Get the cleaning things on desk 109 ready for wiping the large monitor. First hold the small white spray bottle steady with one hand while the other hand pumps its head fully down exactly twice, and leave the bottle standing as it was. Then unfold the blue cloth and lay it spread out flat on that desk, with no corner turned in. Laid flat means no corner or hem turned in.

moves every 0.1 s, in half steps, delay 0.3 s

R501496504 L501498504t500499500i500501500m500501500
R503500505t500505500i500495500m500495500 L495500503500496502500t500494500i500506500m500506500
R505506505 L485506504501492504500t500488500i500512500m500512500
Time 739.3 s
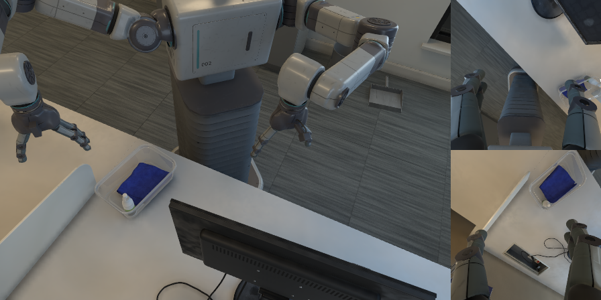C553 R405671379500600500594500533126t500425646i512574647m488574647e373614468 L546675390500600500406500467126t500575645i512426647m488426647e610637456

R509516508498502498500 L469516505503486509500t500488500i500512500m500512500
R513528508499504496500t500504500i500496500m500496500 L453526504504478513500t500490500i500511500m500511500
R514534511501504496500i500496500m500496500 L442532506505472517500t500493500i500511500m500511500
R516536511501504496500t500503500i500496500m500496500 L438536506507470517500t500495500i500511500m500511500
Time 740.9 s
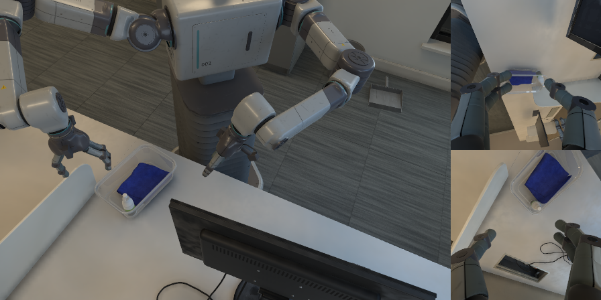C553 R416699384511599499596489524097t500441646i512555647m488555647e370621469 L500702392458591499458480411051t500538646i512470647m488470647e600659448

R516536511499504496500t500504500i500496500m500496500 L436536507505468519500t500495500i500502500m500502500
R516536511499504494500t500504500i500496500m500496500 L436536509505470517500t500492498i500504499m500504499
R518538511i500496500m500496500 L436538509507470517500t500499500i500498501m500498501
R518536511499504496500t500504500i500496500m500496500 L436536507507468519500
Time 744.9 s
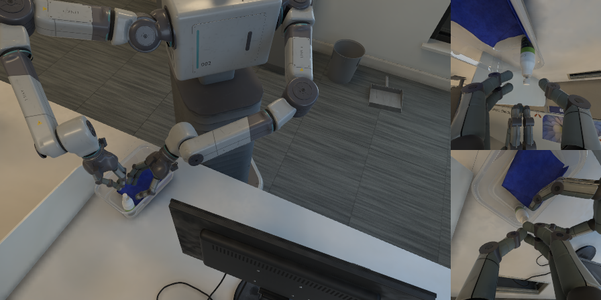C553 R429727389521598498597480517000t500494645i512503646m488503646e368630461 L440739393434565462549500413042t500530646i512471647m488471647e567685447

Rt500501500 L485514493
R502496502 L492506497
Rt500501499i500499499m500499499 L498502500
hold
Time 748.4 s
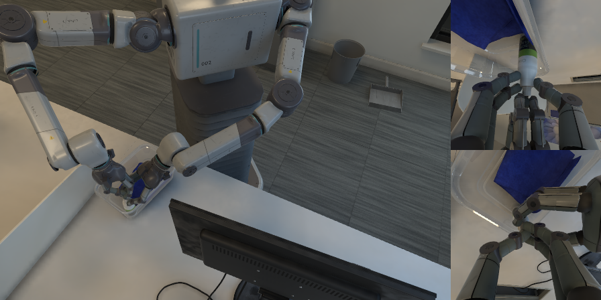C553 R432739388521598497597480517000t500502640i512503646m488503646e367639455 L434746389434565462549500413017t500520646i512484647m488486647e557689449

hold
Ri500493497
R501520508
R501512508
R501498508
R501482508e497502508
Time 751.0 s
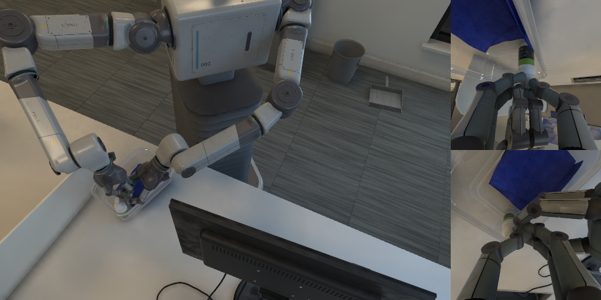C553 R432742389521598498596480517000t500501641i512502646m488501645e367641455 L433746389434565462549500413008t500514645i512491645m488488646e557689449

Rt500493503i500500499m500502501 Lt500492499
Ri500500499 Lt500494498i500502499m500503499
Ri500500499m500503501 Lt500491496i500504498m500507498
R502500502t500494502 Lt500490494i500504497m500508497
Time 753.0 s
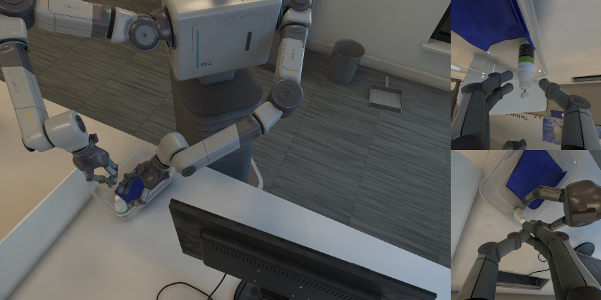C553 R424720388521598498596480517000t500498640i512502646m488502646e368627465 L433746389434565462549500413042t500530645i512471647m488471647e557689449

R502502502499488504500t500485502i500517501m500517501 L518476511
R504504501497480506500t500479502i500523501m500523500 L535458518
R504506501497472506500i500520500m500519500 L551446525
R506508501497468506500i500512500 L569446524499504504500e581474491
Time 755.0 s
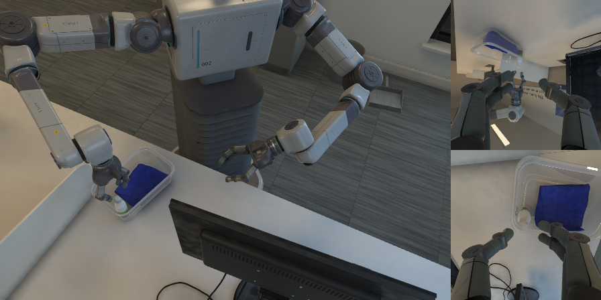C553 R427732386500600500545500589040t500471646i512528646m488529646e367643453 L516718399415547478526501403042t500530645i512471647m488471647e629694482

R500530502 L550488504499506504500
R500530502 L522494504
R501528504 L506496503
R501520504
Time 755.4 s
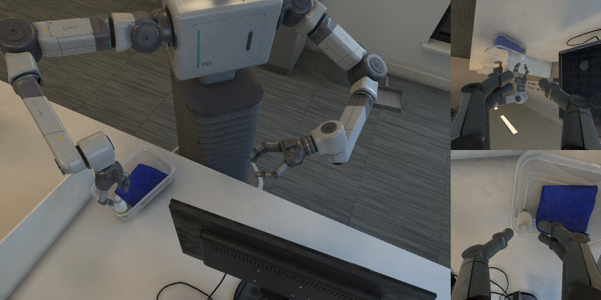C553 R427739386500600500543500590040t500471646i512528646m488528646e368648452 L538713401410541484517500402042t500530645i512471647m488471647e636694493

R500510502 L502498502
R502502502
hold
hold
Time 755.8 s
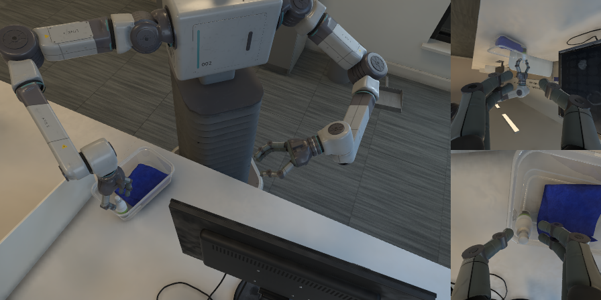C553 R427745386500600500543500590040t500471646i512528646m488528646e368651451 L539713401410541485516500401042t500530645i512471647m488471647e636694493

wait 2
Rt500503499i500498500m500498500
Rt500506499i500496500m500495500
Rt500505500i500496500
Rt500504500i500496500m500496500
Rt500504500i500496500m500496500
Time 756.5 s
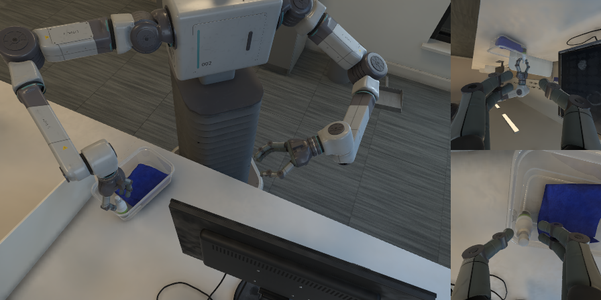C553 R427745386500600500543500590036t500473645i512526646m488527646e368651451 L539713401410541485516500401042t500530645i512471647m488471647e636694493

Rt500505500i500496500m500496500
Ri500496500m500496500
Rt500504500i500496500m500496500
Rt500504500i500496500m500496500
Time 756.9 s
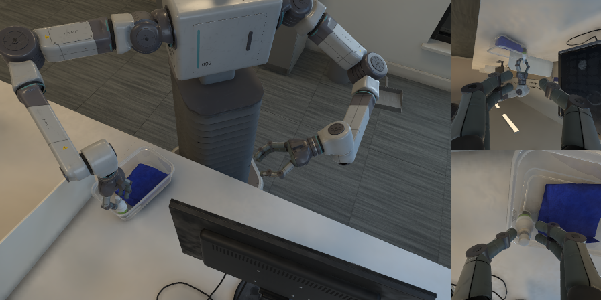C553 R427745386500600500543500590026t500479645i512522646m488522646e368651451 L539713401410541485516500401042t500530645i512471647m488471647e636694493

Rt500504500i500496500m500496500
Rt500504500i500496500m500496500
Rt500499500i500499500m500499500
Rt500503498i500499499m500498499
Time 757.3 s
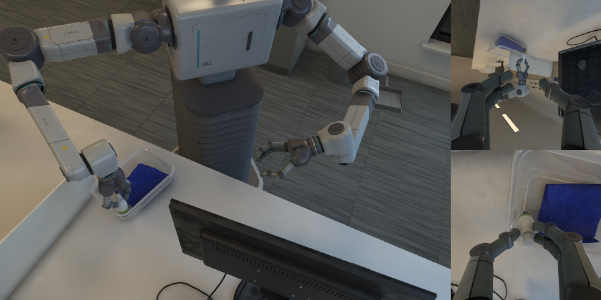C553 R427745386500600500543500590018t500483645i512518646m488518646e368651451 L539713401410541485516500401042t500530645i512471647m488471647e636694493

Rt500507497i500496498m500496498
Rt500510496i500495498m500495498
Rt500508497m500495498
Ri500495498
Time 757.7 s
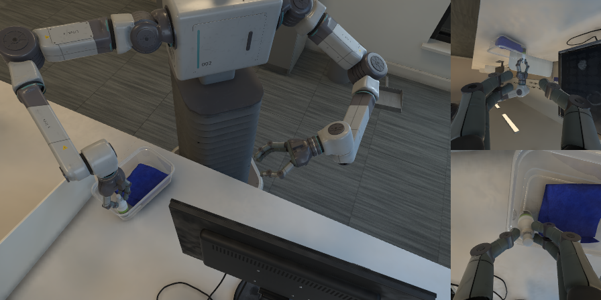C553 R427745386500600500543500590016t500483645i512517646m488517646e368651451 L539713401410541485516500401042t500530645i512471647m488471647e636694493

Rm500494498
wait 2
R501492504
R503490505
R509490506
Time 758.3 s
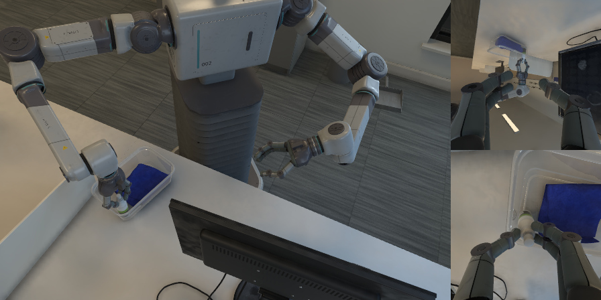C553 R427745386500600500543500590015t500484645i512516646m488516646e368651451 L539713401410541485516500401042t500530645i512471647m488471647e636694493

R515494507
R515498507
R511498506
R507500505
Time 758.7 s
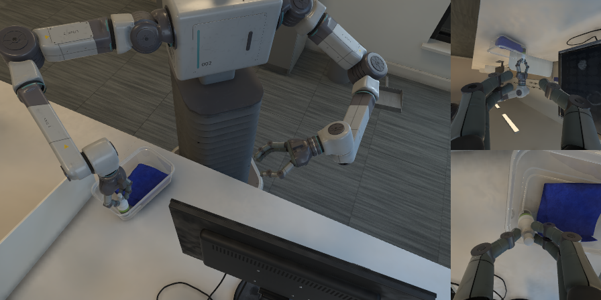C553 R428744387500600500543500590014t500485645i512516646m488516646e368651451 L539713401410541485516500401042t500530645i512471647m488471647e636694493

R504502503
Ri500494498m500497499
hold
hold
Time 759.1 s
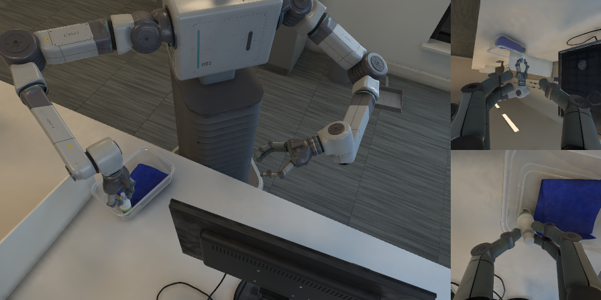C553 R430745387500600500543500590014t500485644i512517646m488515645e368653450 L539713401410541485516500401042t500530645i512471647m488471647e636694493

R500496502
hold
hold
hold
R501498504t500504499i500496499m500498500
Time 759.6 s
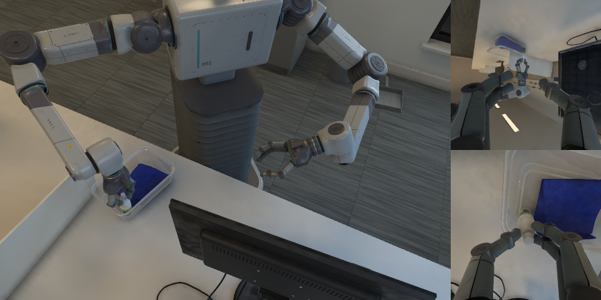C553 R430744387500600500543500590014t500485644i512517646m488515645e368654450 L539713401410541485516500401042t500530645i512471647m488471647e636694493

R501500504t500501500i500499500m500499500
R499502504t500499500i500501500m500501500
Rt500499500i500502500m500502500
Rt500498500i500502500m500503500
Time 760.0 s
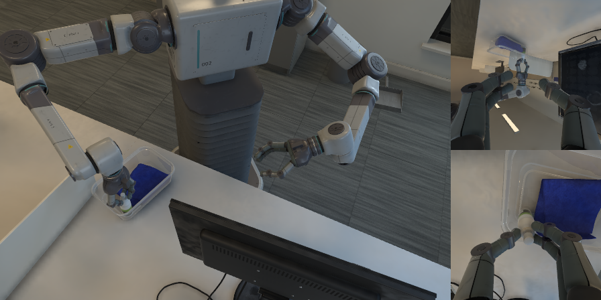C553 R430745387500600500543500590014t500484645i512517646m488515646e368653450 L539713401410541485516500401042t500530645i512471647m488471647e636694493

R502498502t500498500i500503500m500503500
Rt500491500i500508500m500508500
Rt500488500i500510500m500511500
Ri500508501m500510501
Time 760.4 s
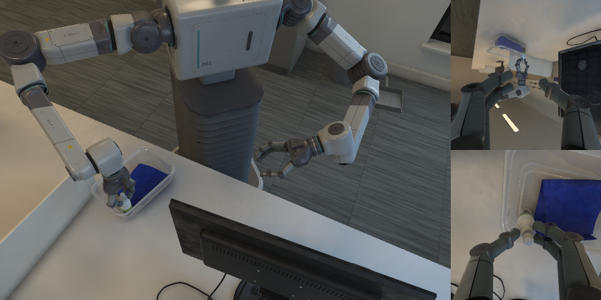C553 R430745387500600500543500590019t500482645i512519646m488517646e368654450 L539713401410541485516500401042t500530645i512471647m488471647e636694493

hold
hold
Ri500501500
Rm500501500
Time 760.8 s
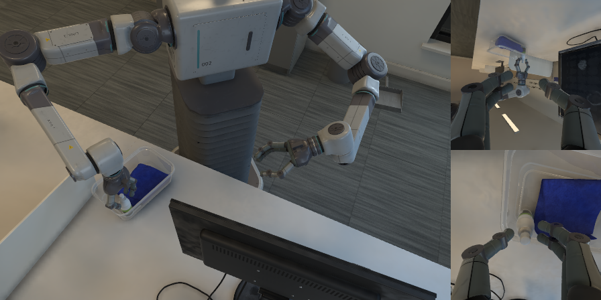C553 R430745387500600500543500590040t500471645i512528646m488527646e368654450 L539713401410541485516500401042t500530645i512471647m488471647e636694493

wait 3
R500494502
hold
R502492502
R502488502
R502478502
R501462504
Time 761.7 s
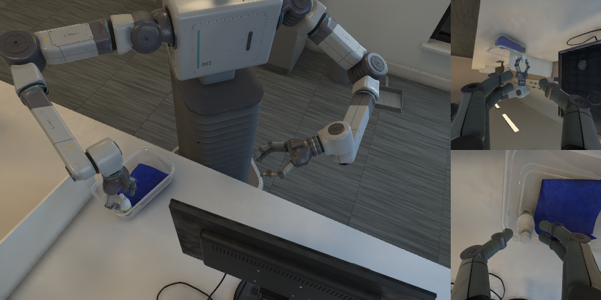C553 R430745387500600500543500590042t500470645i512529647m488529647e368653450 L539713401410541485516500401042t500530645i512471647m488471647e636694493

R501452506
R506448513
R514454527
R526472551
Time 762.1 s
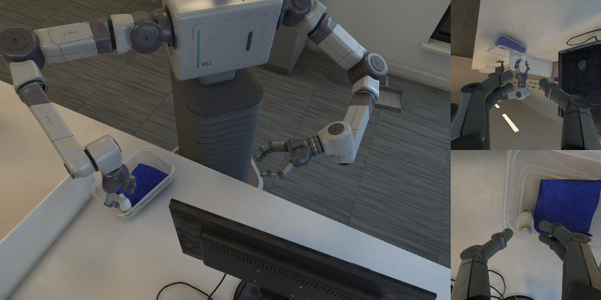C553 R430741387500600500543500590042t500470645i512529647m488529647e368651451 L539713401410541485516500401042t500530645i512471647m488471647e636694493

R533492567
R537510571
R530530560
R520552540
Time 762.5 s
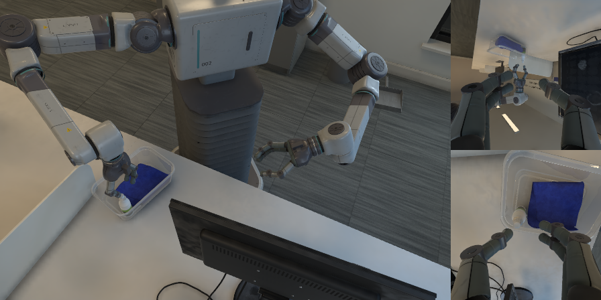C553 R434732395500600500543500590042t500470645i512529647m488529647e368641454 L539713401410541485516500401042t500530645i512471647m488471647e636694493

R512564524
R506566515
R502558511
R503544509
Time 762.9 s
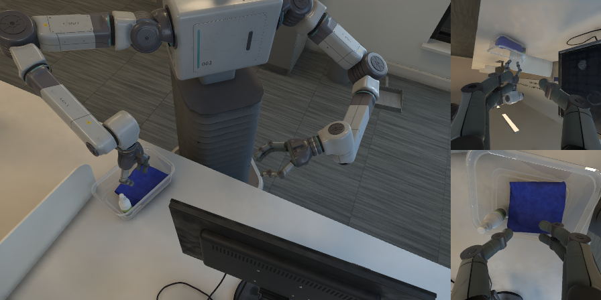C553 R439739405500600500543500590043t500470645i512529647m488529647e368643453 L539713401410541485516500401042t500530645i512471647m488471647e636694493

R503526507
hold
R502498502
hold
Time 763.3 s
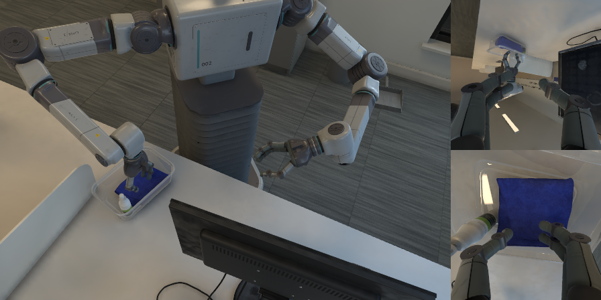C553 R440753407500600500543500590043t500470645i512529647m488529647e368653450 L539713401410541485516500401042t500530645i512471647m488471647e636694493

hold
R498508502
R497518504
R497528504
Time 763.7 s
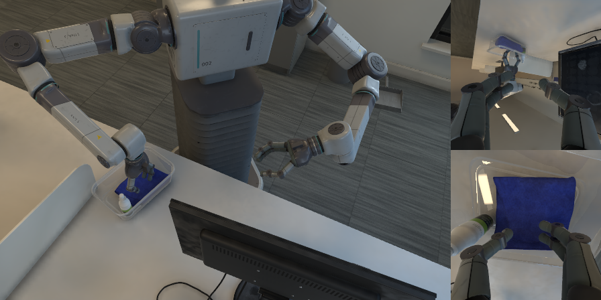C553 R441754407500600500543500590043t500470645i512529647m488529647e368654450 L539713401410541485516500401042t500530645i512471647m488471647e636694493

R497532504
R497528504
R500520502
R502510502
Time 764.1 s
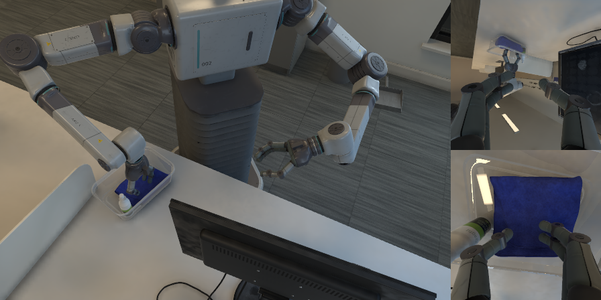C553 R440759408500600500543500590043t500470645i512529647m488529647e368656450 L539713401410541485516500401042t500530645i512471647m488471647e636694493

R500506502
hold
hold
hold
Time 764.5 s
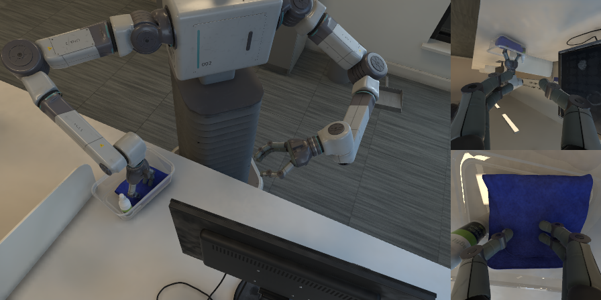C553 R440763408500600500543500590042t500470645i512529647m488529647e368660449 L539713401410541485516500401042t500530645i512471647m488471647e636694493

Rt500504500i500495500m500495500
hold
Ri500495500m500495500
Rt500504501i500495500m500495500
Rt500504501i500495500m500495500
Rt500504500i500495500m500495500
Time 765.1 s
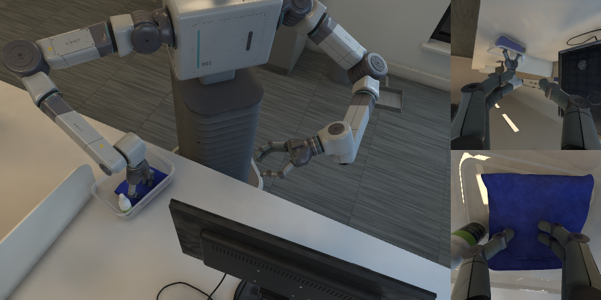C553 R440763408500600500543500590037t500472645i512527647m488527647e368660449 L539713401410541485516500401042t500530645i512471647m488471647e636694493

Rt500506500i500495500m500495500
Rt500506500i500495500m500495500
Ri500495500m500495500
Rt500506500i500494500m500495500
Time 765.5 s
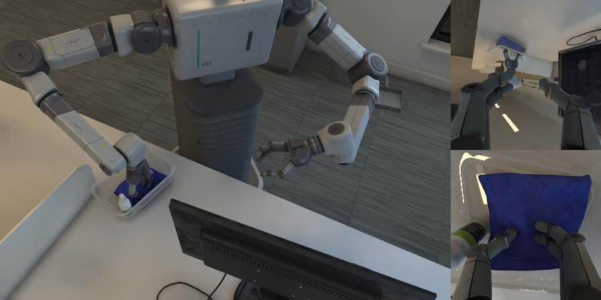C553 R440763408500600500543500590029t500476646i512522647m488522647e368660449 L539713401410541485516500401042t500530645i512471647m488471647e636694493

Rt500506500i500494500m500494500
Rt500506500i500494500m500494500
Rt500507499i500494499m500494499
Rt500507499i500493499m500493499
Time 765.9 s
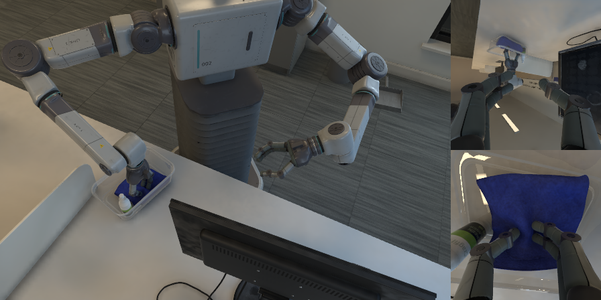C553 R440763408500600500543500590018t500482646i512517647m488517647e368660449 L539713401410541485516500401042t500530645i512471647m488471647e636694493

Rt500503499i500493499m500493499
Rm500493499
Ri500493499m500492499
Ri500493499m500492499
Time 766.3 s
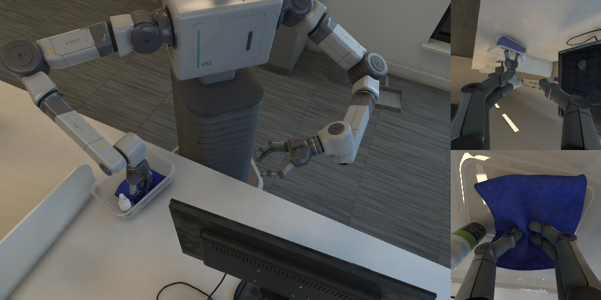C553 R440763408500600500543500590009t500487647i512512647m488513648e368660449 L539713401410541485516500401042t500530645i512471647m488471647e636694493

Ri500493499m500492499
Ri500492499m500491498
Ri500492499m500491498
Rt500509496i500493496m500491496
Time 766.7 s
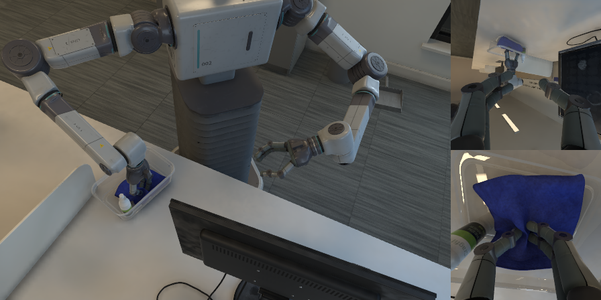C553 R440763408500600500543500590006t500485647i512508648m488509648e368660449 L539713401410541485516500401042t500530645i512471647m488471647e636694493

Rt500516494i500488494m500487494
Rt500521491i500485492m500484492
hold
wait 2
R502490502t500518492i500486493
